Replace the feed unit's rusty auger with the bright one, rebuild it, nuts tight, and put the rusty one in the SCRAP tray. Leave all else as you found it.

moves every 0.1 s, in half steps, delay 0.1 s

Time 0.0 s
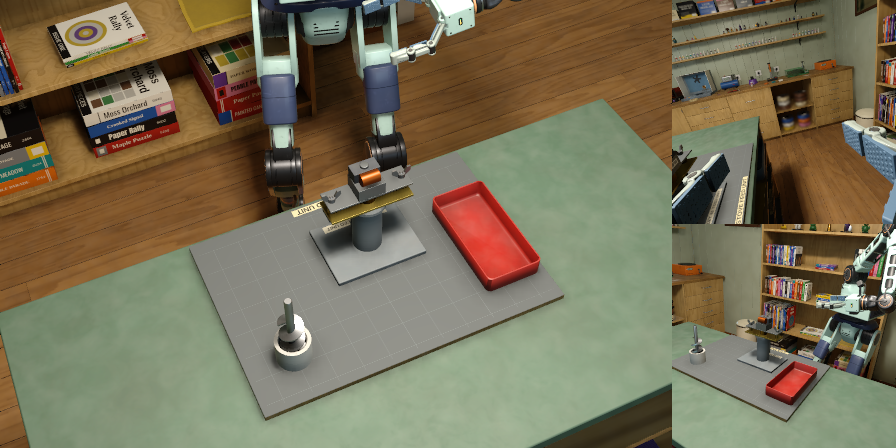C550 R506783604406516470468493595138e541700665

hold
B501498500
B503493502
B505486504
B507479505
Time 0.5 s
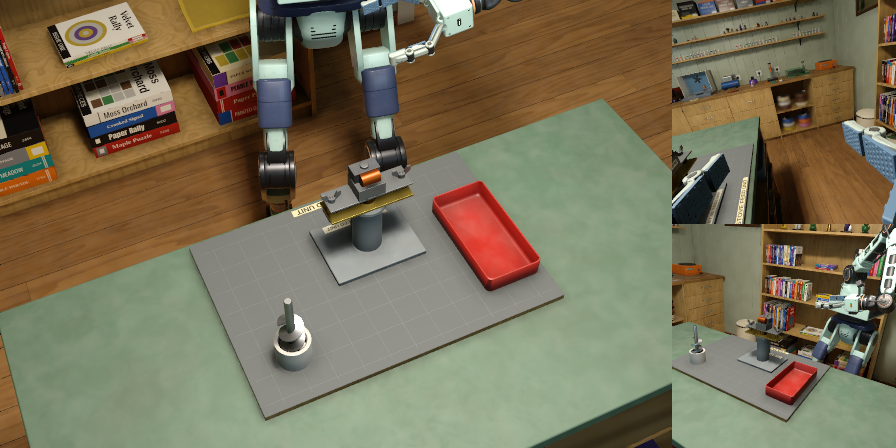C550 R504783603406516469468493594138e539700663

B509473506
B511470507
B512467507
B512467507
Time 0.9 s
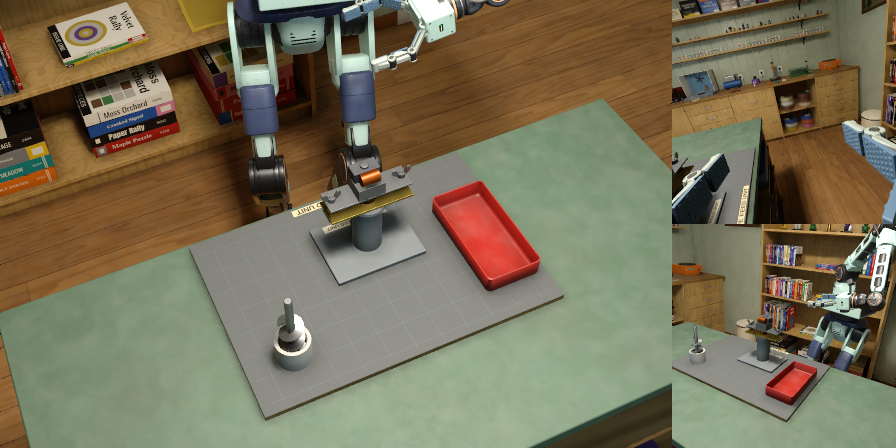C550 R494783597407516467466493594138e527700659

B512468507
B511471507
B509475506
B507480505
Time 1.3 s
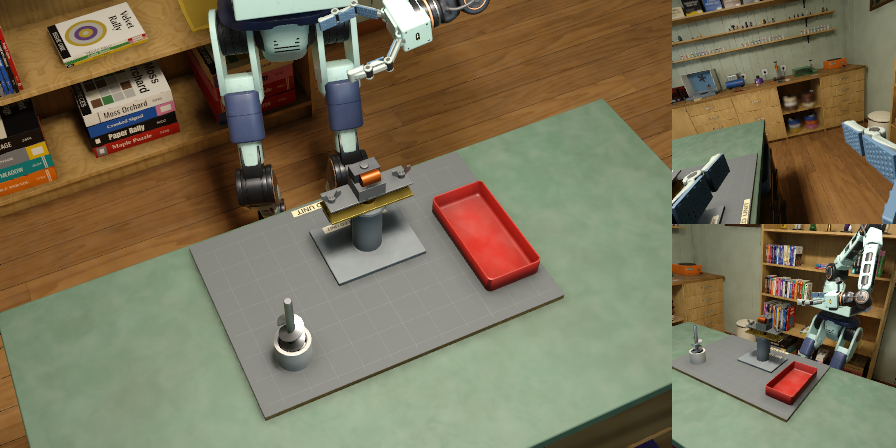C550 R483783591407516466464493593138e516700653

B505487504
B502494502
hold
hold
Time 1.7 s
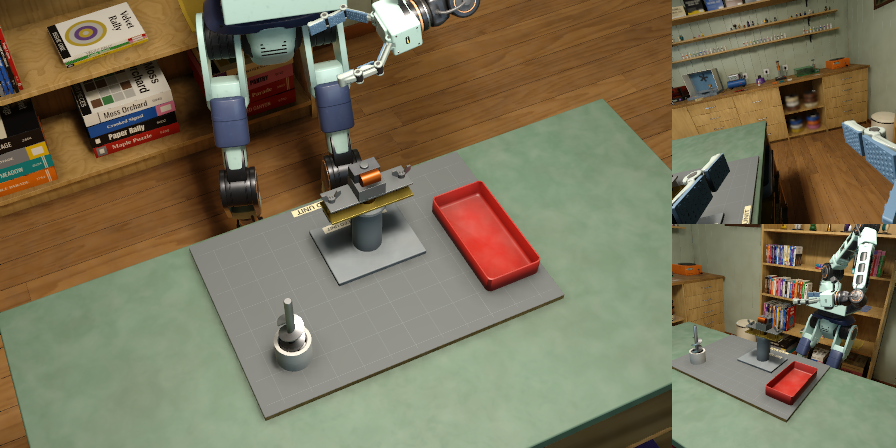C550 R481783590408516465463493593138e513700652

hold
hold
hold
R500502500499502499500
R503504497495506491500
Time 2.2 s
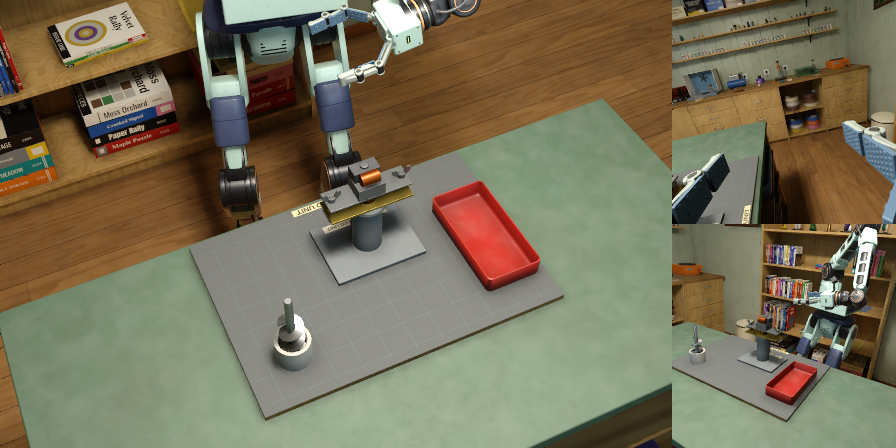C550 R481784590408517466464494593138e513700652

R506510492487514479500e481490479
R509514486479522468500e469484466
R515514481471532456500e458478459
R523510474465540448500e450474456
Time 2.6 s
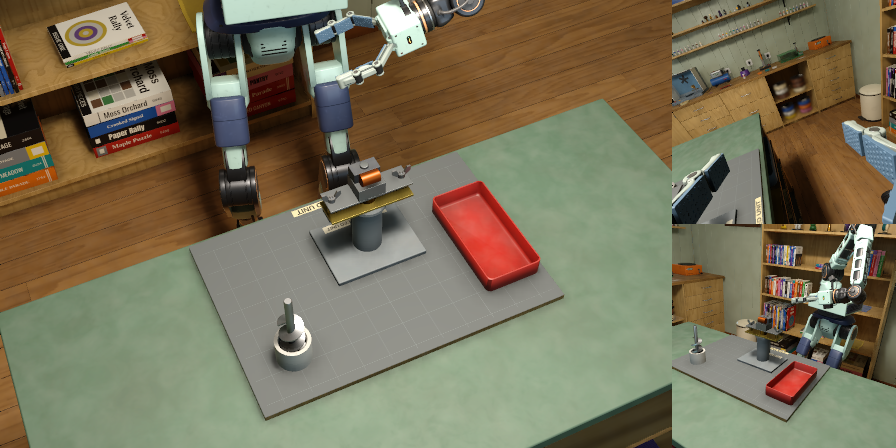C550 R484786586409537479485519597138e507697646

R529502466459548445500e440474454
R532492458458554444500e434474457
R534480451456558442500e430472464
R533468447456560445500e431472471
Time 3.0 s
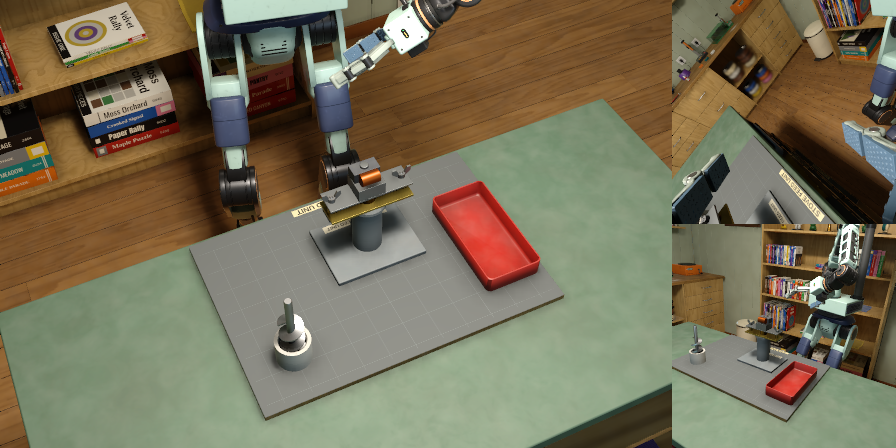C550 R490785578424565495531543585138e494692636

R527458446462556451500e435476478
R523454450467550460500e443478484
R516456458473540467500e455482492
R512464468481530476500e468488497
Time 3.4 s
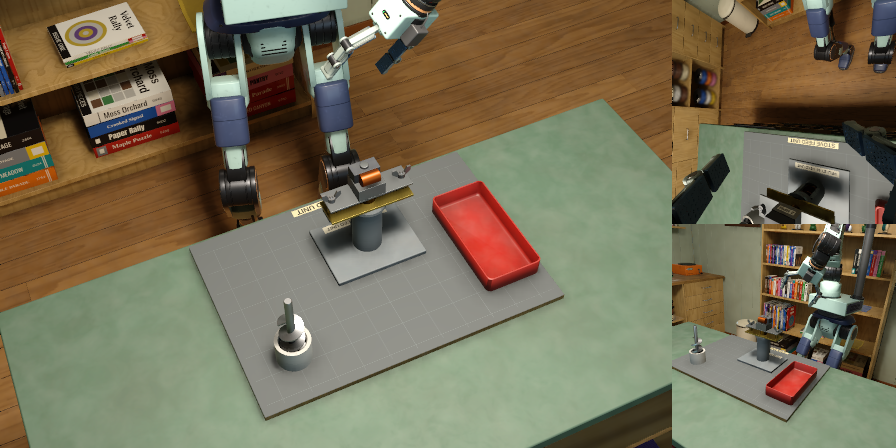C550 R495775568447585500572545553138e481687633

R505478479489518485500e482494498
Re492496500
hold
hold
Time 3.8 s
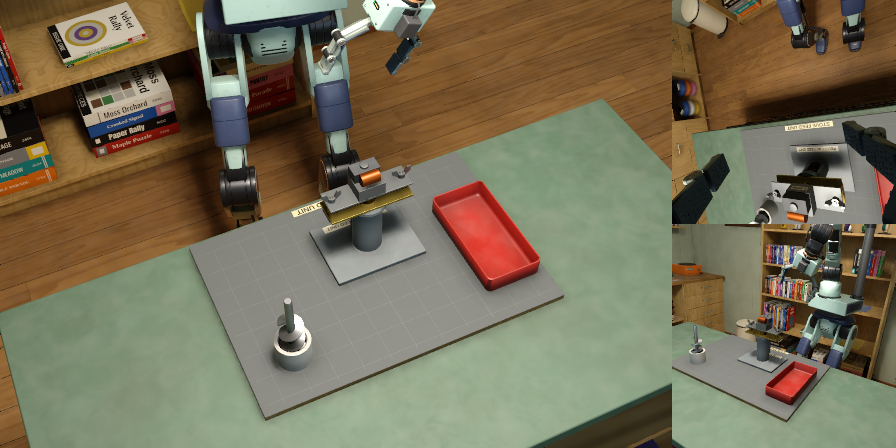C550 R495772565453588501579542545138e479686632

hold
R500500500500502500500
R504502496497506500500
R509506489493512498500
R515510484489520494500e497508484
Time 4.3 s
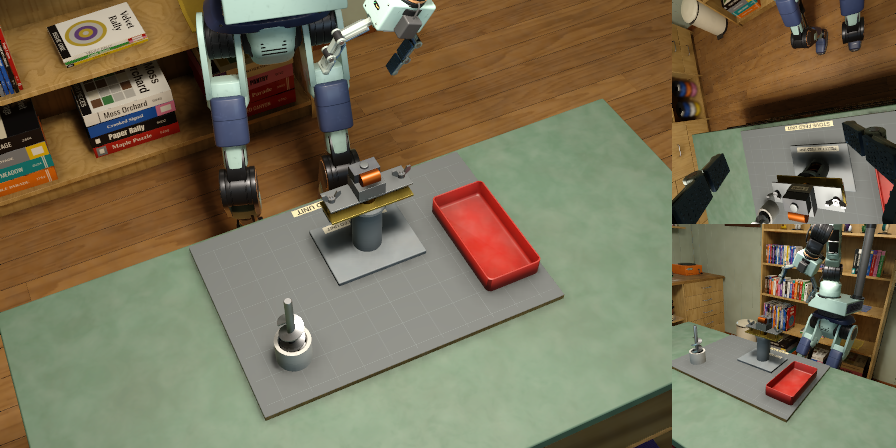C550 R496773564453588501581543540138e479687632

R521514476485530489500e491512475
R526516469481540488500e492516470
R532520464478548485500e492520467
R533520459478556482500e489524464
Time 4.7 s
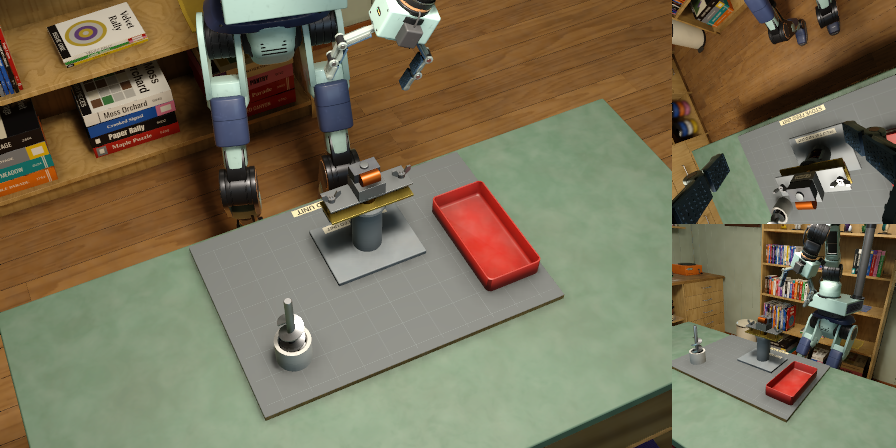C550 R501776559460591500591540514138e478691625

R532520455477562480500e485526460
R531520454478566479500e481526461
R530518452481568476500e478526461
R528514451484568476500e477526462
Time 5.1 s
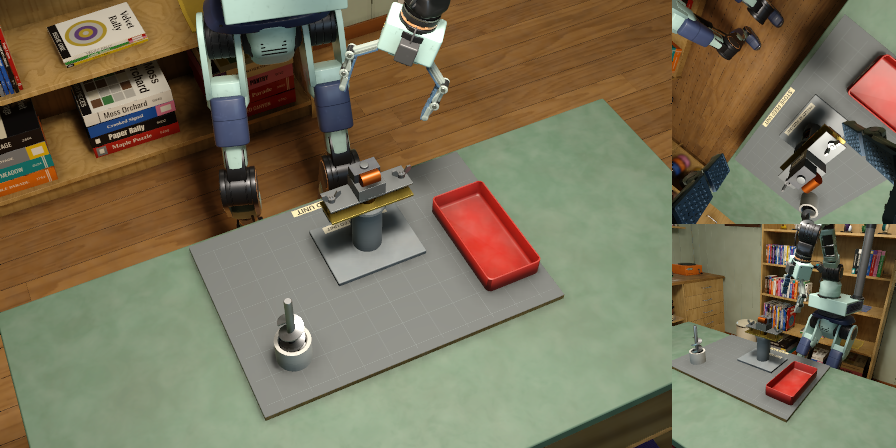C550 R508780549474597501590525464138e474697616

R524510452487568477500e475526463
R518506454490564480500e475524469
R512504460493558480500e476520473
R509502465495548483500e477518478
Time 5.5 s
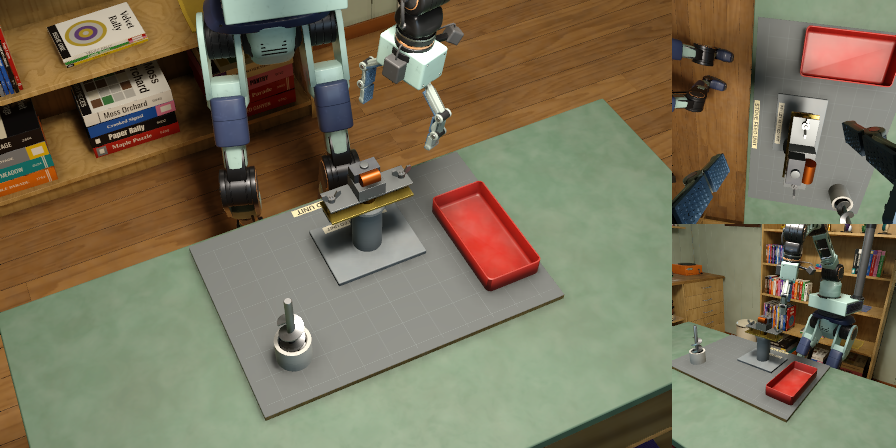C550 R513782538492600501560505420138e470703609

R506502471496538487500e481514482
R505500479498528491500e486510488
R503500489499516493500
hold
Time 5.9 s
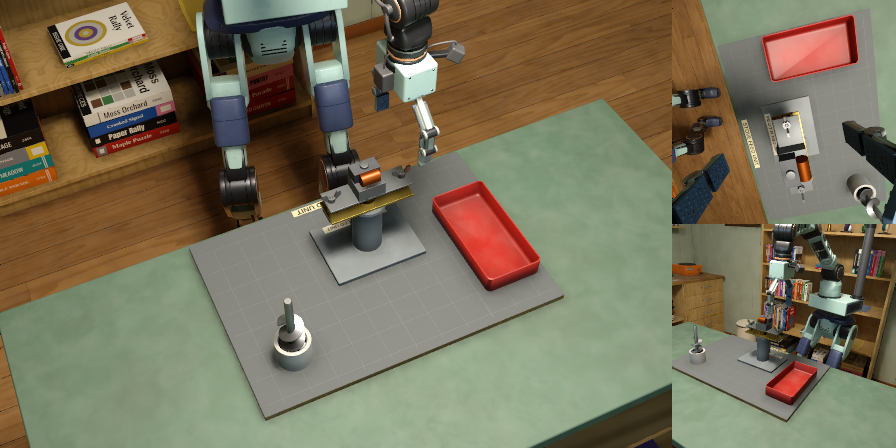C550 R514782533500600500541500409138e467705606

hold
hold
R497506500500500500460
R497514500500500500460
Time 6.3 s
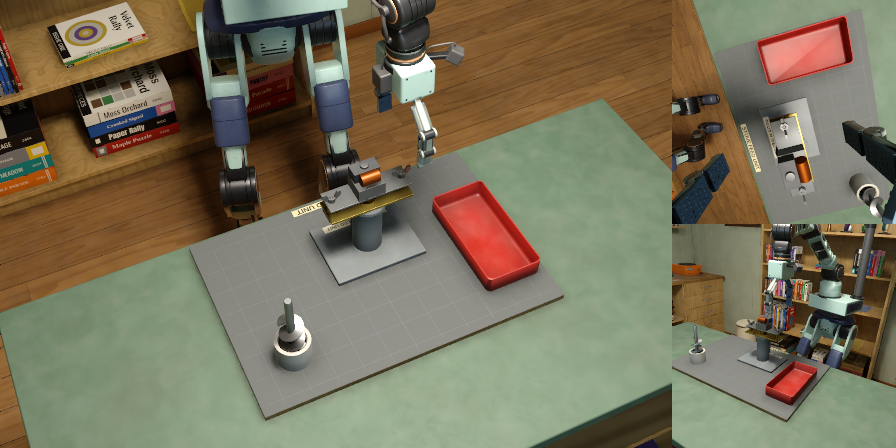C550 R514783533500600500540500409138e466705606

R499516499500500500460
R499516499499500501460
R499516499499500501460
R499516501500500500460
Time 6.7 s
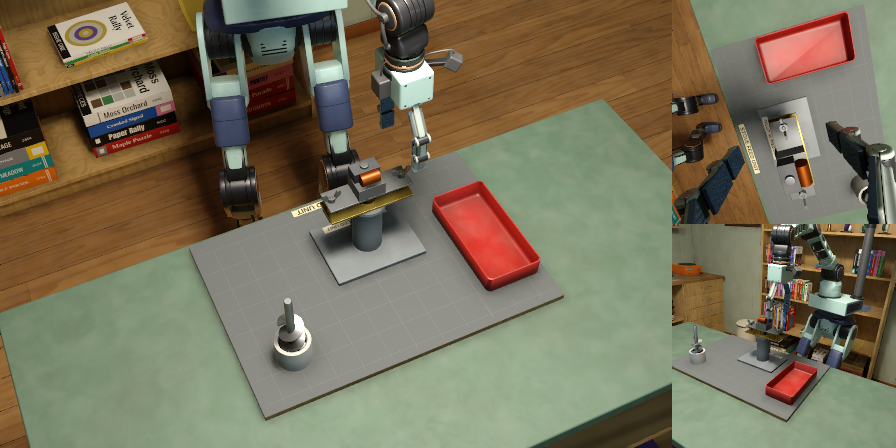C550 R514786533500600499540500409093e466705606

R499516501500500500460
R499516499500500500460
R499516499500500500463
R499518499
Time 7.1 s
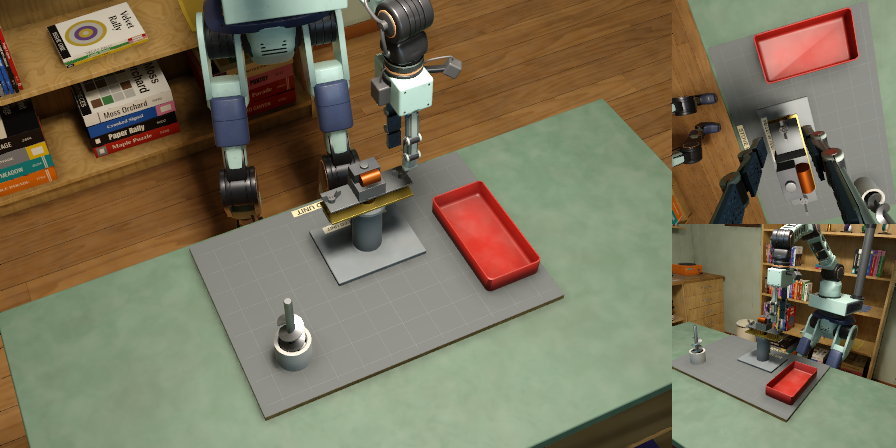C550 R514790533500600500540500409035e466706605

R497524500
R500532500
R500536500
R500532500500498500473
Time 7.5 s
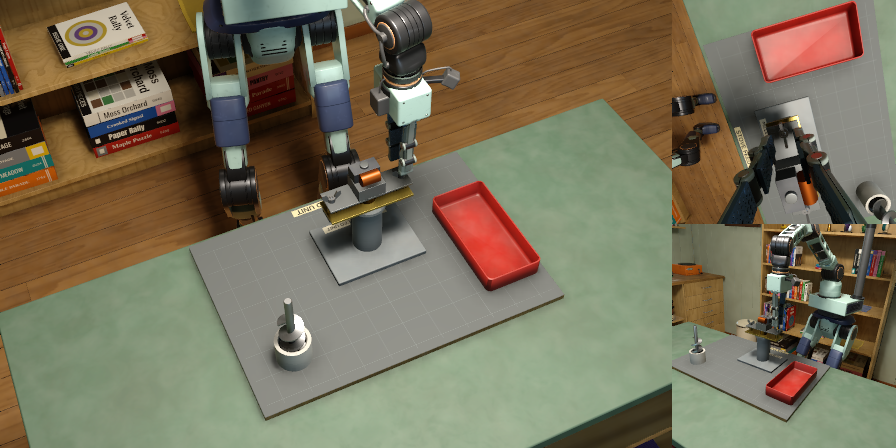C550 R513797533500600500540500409027e466708604

R500518500
R500506500500500500500
hold
hold
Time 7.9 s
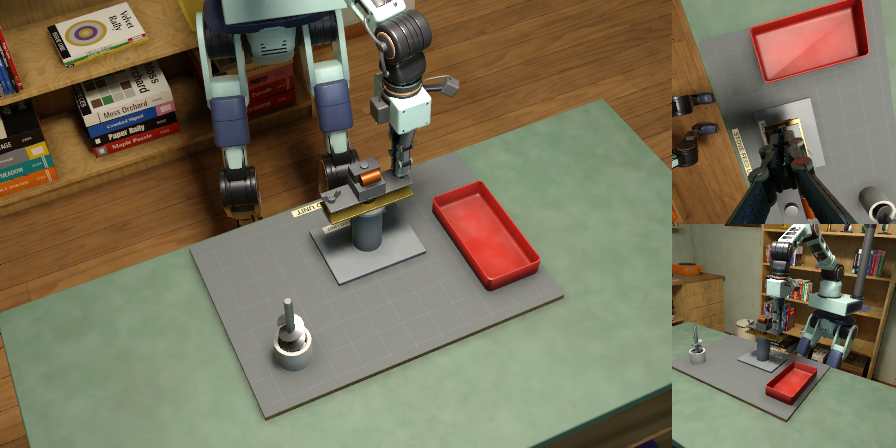C550 R513799533500600500541500409003e466708604

hold
R500500500500492500500
R500500500500456500500
R500500500500416500500
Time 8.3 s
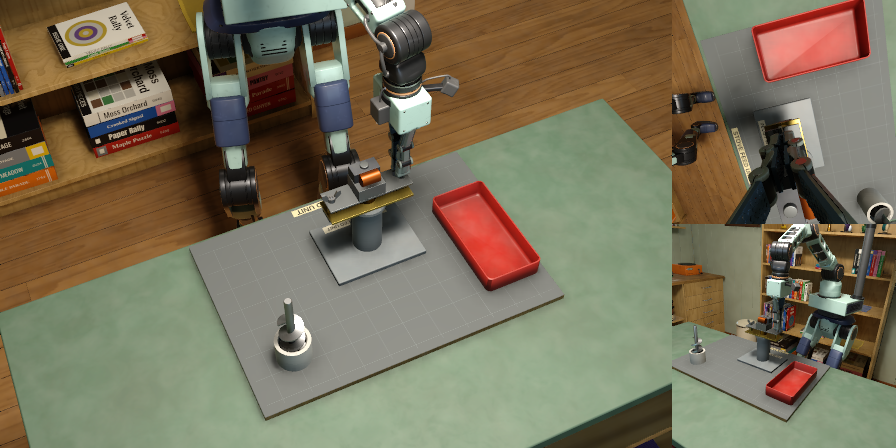C550 R513799532500600500561500420003e466709603

R500500500500396500500e479512489
R500500503500402500500
R500500503500438500500
hold
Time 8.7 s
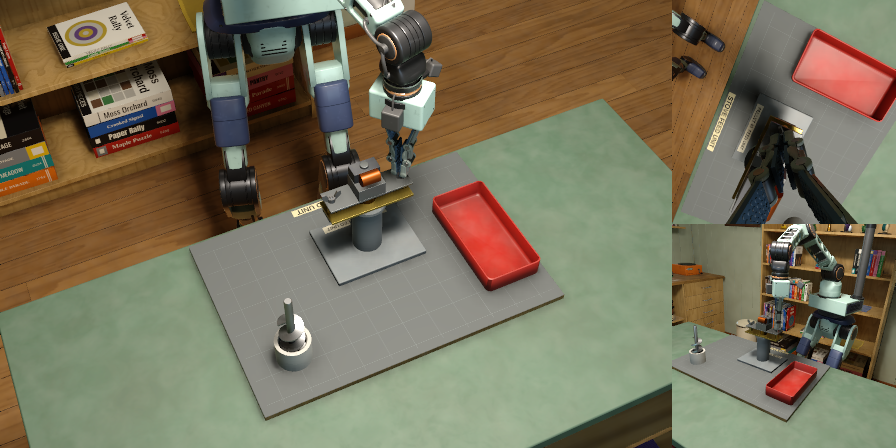C550 R514799532500600500594500465003e462711601

hold
hold
R500500500500500500500
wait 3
R500500500500500500511
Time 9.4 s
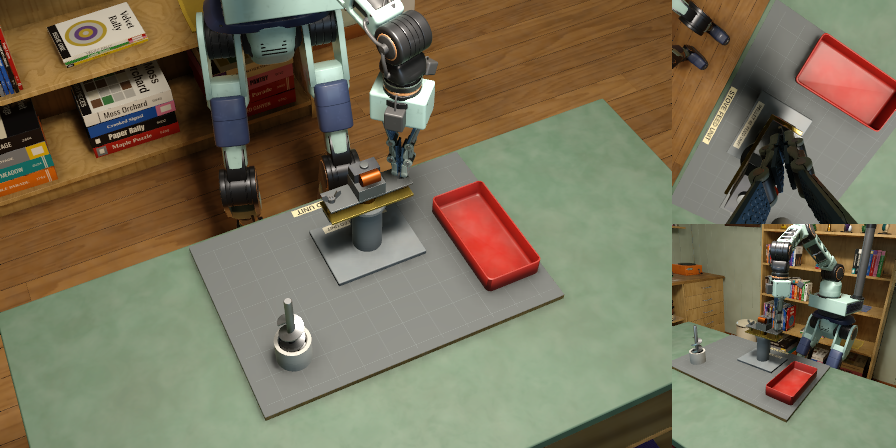C550 R514799532500600500594500467003e462711601

hold
hold
hold
R499494501
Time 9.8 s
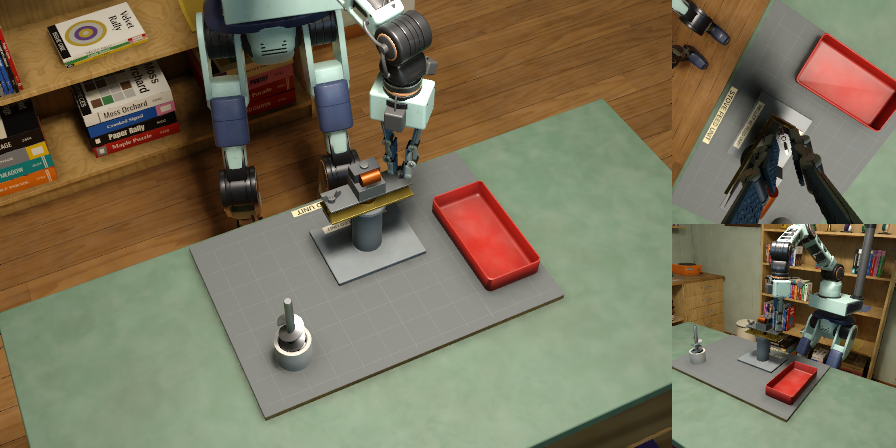C550 R514799532500600500594500467017e462711601

R500484503500502500500
R506478500500516500483
R517486495500554500500
R528498489501588501500
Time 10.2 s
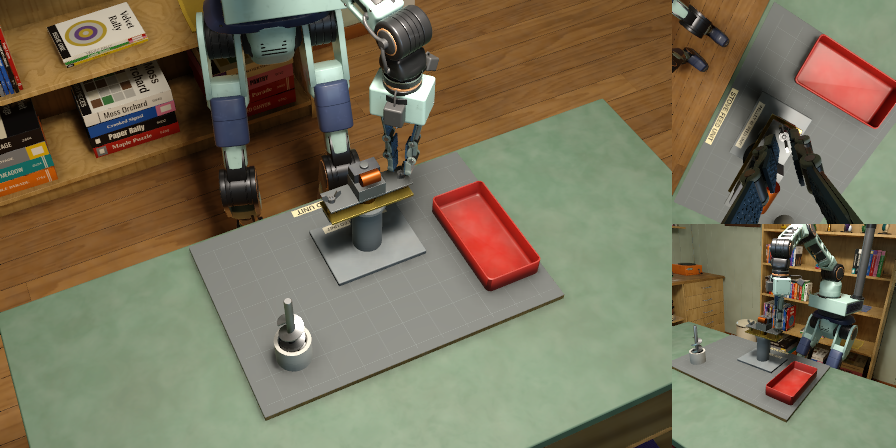C550 R514796532500600500590500457015e464710602

R536504486501604501500
R532508488500594500500
R516520494500552500500
R501524507e493500498
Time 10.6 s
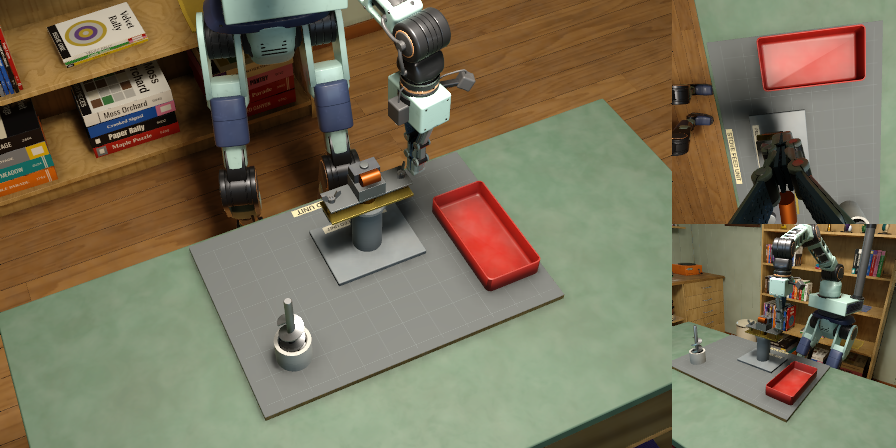C550 R521797530500600500543500410000e473714602

R493516528
R486502545
R478496547
R468498536500500500500
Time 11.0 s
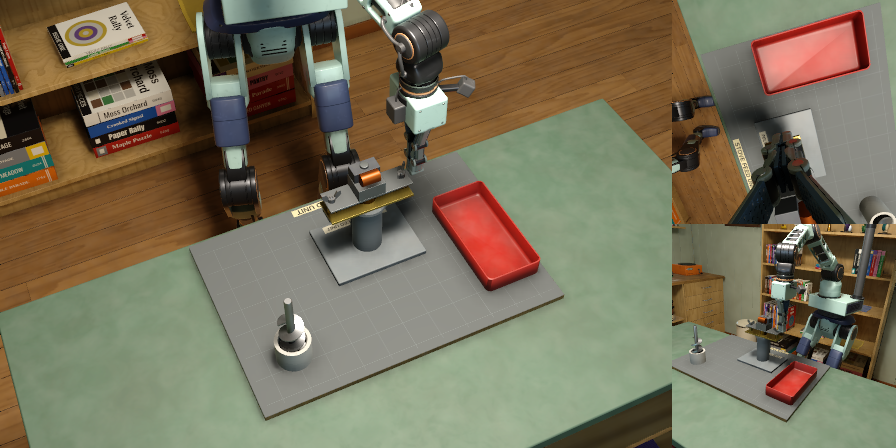C550 R519800537500600500541500409000e468706605

R457500512
R449500492
R449500476
R462500467
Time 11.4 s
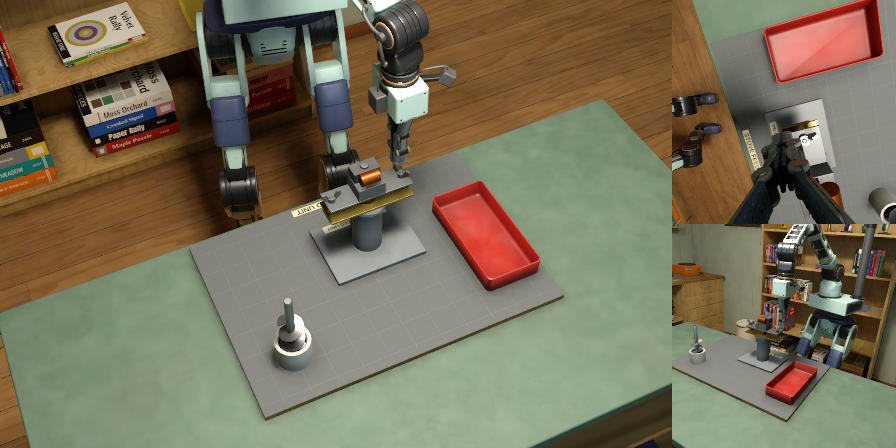C550 R510800538500600500541500409000e462703607

R490500458
R510500451
R523500450
R532502461
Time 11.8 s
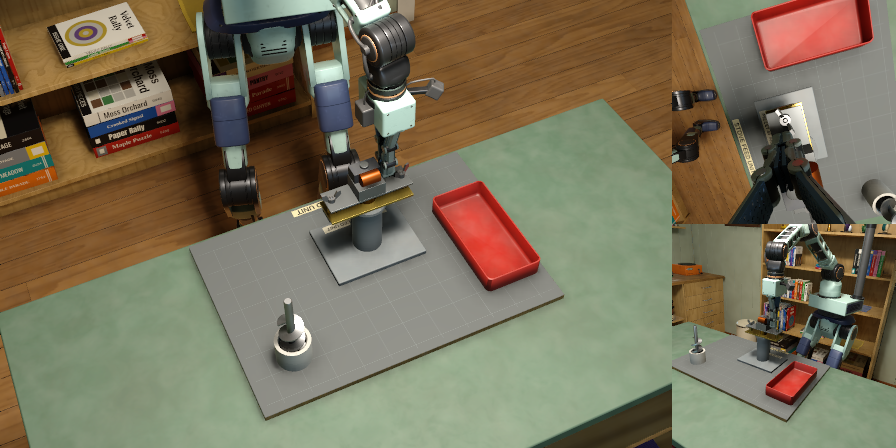C550 R509799528500600501541501409000e465712601

R542502487
R549500510
R551500524
R542500535
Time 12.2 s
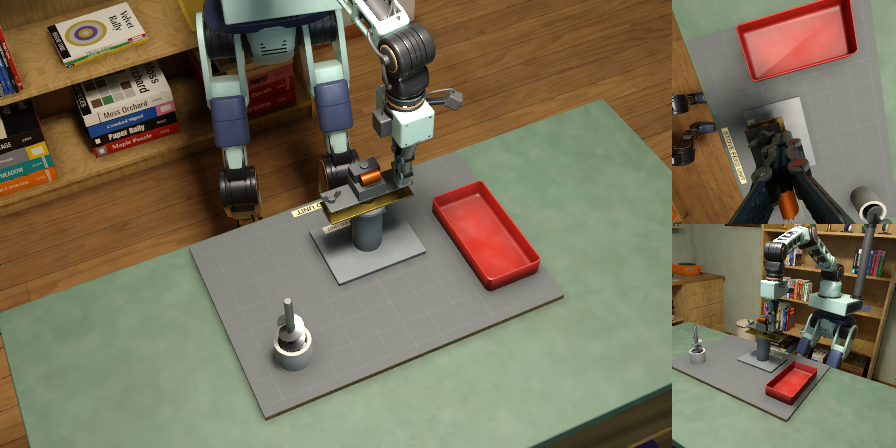C550 R516800527499600500541501409000e472715600

R516498545e488464519
R492498548
R477498550
R468498539
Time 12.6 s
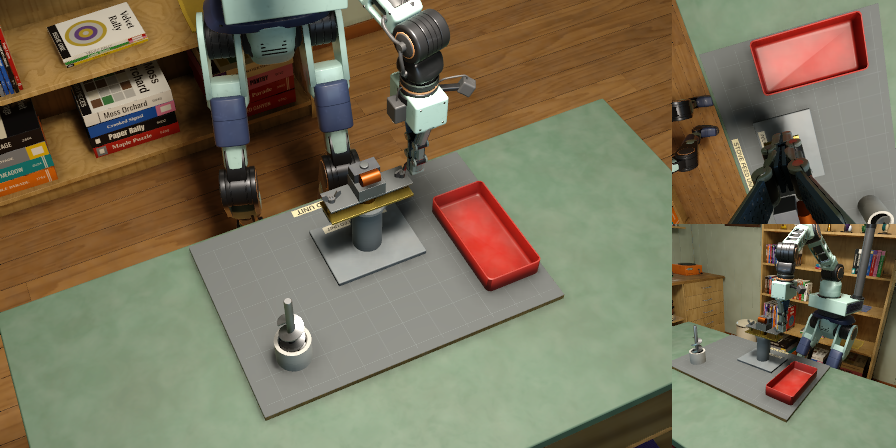C550 R519800536500600500541500409000e468706606

R457498512
R449500492
R447500477
R459500467
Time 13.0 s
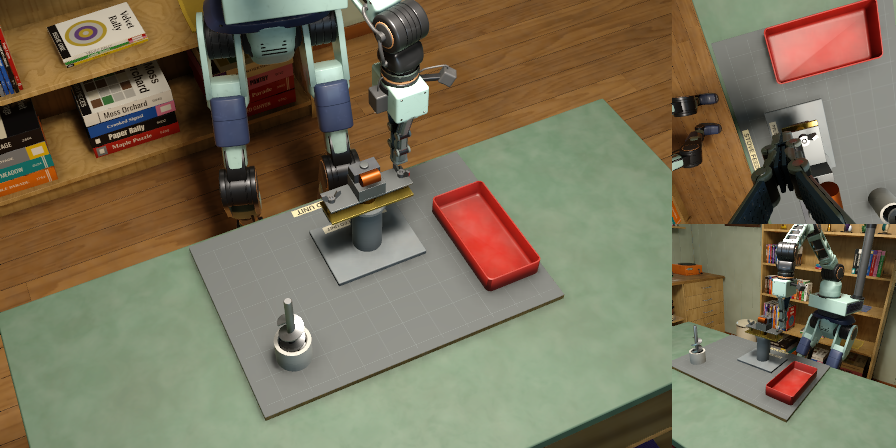C550 R510799538500600500541500409000e462703607

R490502458
R513502451
R523500450
R531500459
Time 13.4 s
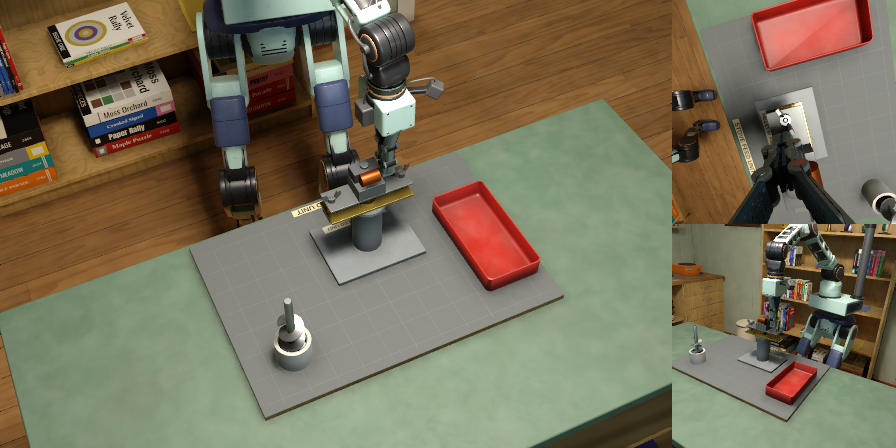C550 R509799528500600501541501409000e465711601

R542502487
R551500508
R552500526
R542500535
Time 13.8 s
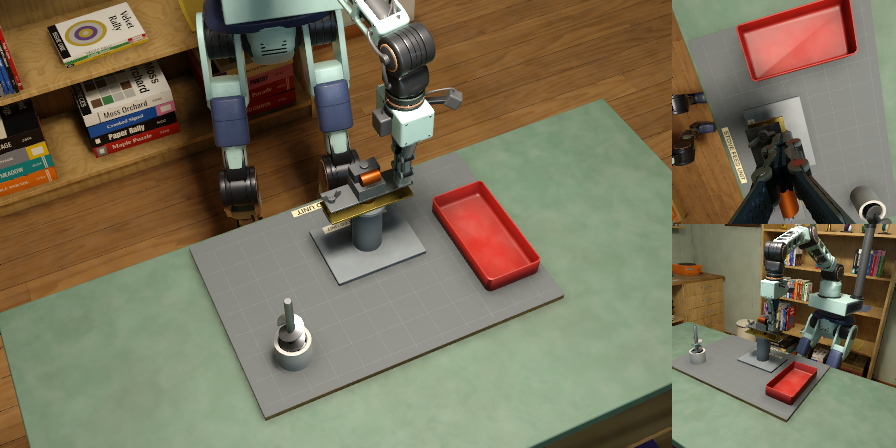C550 R518799528499600500541501409000e472715601

R515498543e488464519
R492498548e472454523
R477498550e467450527
R467500541e468458524
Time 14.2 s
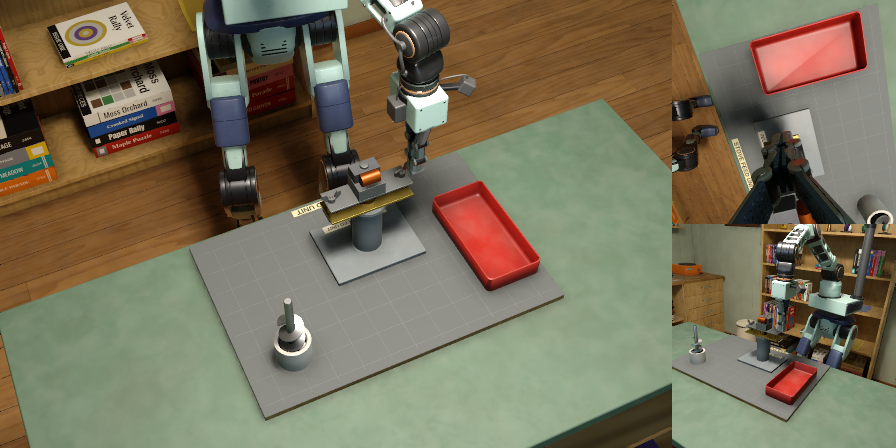C550 R518799538499600500541500409000e468706606

R457500515
R458500495
R474500491
R489500497
